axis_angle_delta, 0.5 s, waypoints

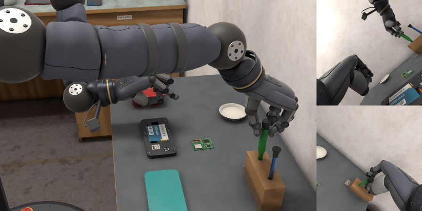R 666 -227 1016, 2 1 -100, 95 31 2, 7, tips 15 33 124, 24 54 126, 6 57 125, -10 43 56, -22 42 51. L 485 -37 961, 84 25 -49, -51 3 -86, 0, tips 21 -44 80, 18 -48 125, 6 -43 74, -10 -40 67, -22 -39 60. Base. Camera 509 -868 1489, -6 83 -56, 100 7 -1

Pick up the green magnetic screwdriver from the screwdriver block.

right position: 0.0 0.0 0.0; gripper: 2.8; thumb: 0.0 -1.3 0.0; index: -0.1 1.9 -0.1; middle: 0.0 1.5 0.0; ring: 0.0 -0.2 0.4; little: 0.0 -0.2 0.3
left position: 0.0 0.0 0.0; thumb: 0.0 0.0 -0.1; index: 0.0 0.0 0.0; middle: 0.0 0.0 0.0; ring: 0.0 0.0 0.0; little: 0.0 0.0 0.0
base: 0.0 0.0 0.0
